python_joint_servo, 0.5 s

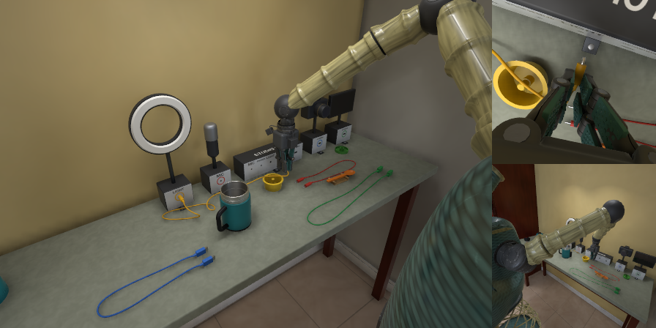R joints 136 44 15 101 -59 -51 37, 723 -451 58, 1 0 -100, -23 -97 0, 11. Torso joints 641. Base. Camera 162 316 624, 61 -61 -51, -72 -69 -4
arm.servo_j([2.377, 0.773, 0.258, 1.767, -1.031, -0.883, 0.649])
arm.gripper.move(0.011)
torso.move(0.641)
base.move(0.000, 0.000, 0.000)

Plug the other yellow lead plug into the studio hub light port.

arm.servo_j([2.365, 0.760, 0.269, 1.752, -1.020, -0.886, 0.647])
arm.gripper.move(0.000)
